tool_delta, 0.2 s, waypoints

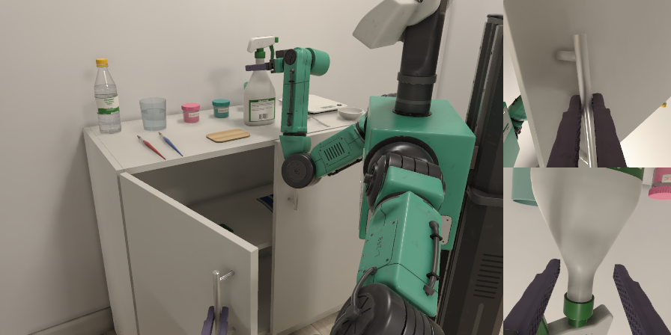R 20 210 1315, -64 17 75, -76 0 -65, 60. L -59 533 600, 6 0 100, -100 0 6, 12. Camera 742, 0 38 92, 100 0 0

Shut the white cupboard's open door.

R498499461 L502471526499501500488
